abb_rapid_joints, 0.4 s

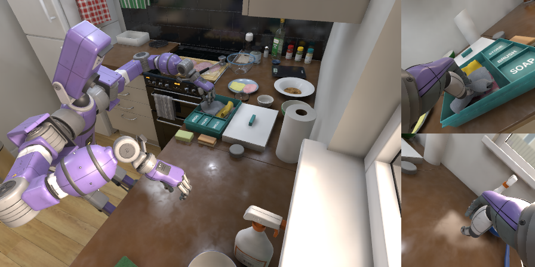R joints 140 56 -96 106 72 -68 49, 587 -211 133, 9 1 -100, 99 9 9, 28, tips 15 25 124, 21 69 125, 4 69 125, -13 69 121. L joints 99 90 -64 107 86 -46 7, 525 402 68, 20 -4 -98, -96 21 -20, 0, tips 15 -38 124, 22 -50 126, 5 -48 126, -12 -47 121. Torso joints 371. Base. Camera 812 -594 754, -25 71 -66, 96 29 -5
T_ROB_R: MoveAbsJ [140.5,56.4,-96.2,106.3,72.4,-67.5,49.4], vmax, fine, tool0;
T_ROB_R: g_MoveTo 28.3;
T_ROB_R: Set_thumb [15.1,25.3,123.9];
T_ROB_R: Set_index [20.7,68.5,125.0];
T_ROB_R: Set_middle [3.7,68.7,125.1];
T_ROB_R: Set_ring [-12.7,68.7,121.2];
T_ROB_L: MoveAbsJ [99.4,89.8,-64.0,107.1,85.9,-46.1,7.3], vmax, fine, tool0;
T_ROB_L: g_MoveTo 0.0;
T_ROB_L: Set_thumb [14.8,-37.6,124.3];
T_ROB_L: Set_index [22.3,-50.1,125.6];
T_ROB_L: Set_middle [4.8,-48.1,125.8];
T_ROB_L: Set_ring [-12.5,-46.8,121.5];
Set_torso [370.8];
Set_base [0.0,0.0,0.0];

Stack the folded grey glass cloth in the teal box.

T_ROB_R: g_MoveTo 28.6;
T_ROB_R: Set_thumb [15.1,24.5,123.9];
T_ROB_R: Set_index [21.1,69.0,124.9];
T_ROB_R: Set_middle [3.6,69.2,125.1];
T_ROB_L: MoveAbsJ [99.1,88.9,-63.9,106.4,85.7,-47.6,7.2], vmax, fine, tool0;
T_ROB_L: Set_thumb [20.1,-76.2,103.3];
T_ROB_L: Set_index [17.6,-25.4,112.7];
T_ROB_L: Set_middle [5.0,-35.2,117.8];
T_ROB_L: Set_ring [-12.5,-46.7,121.5];
Set_base [-0.1,-0.2,0.0];
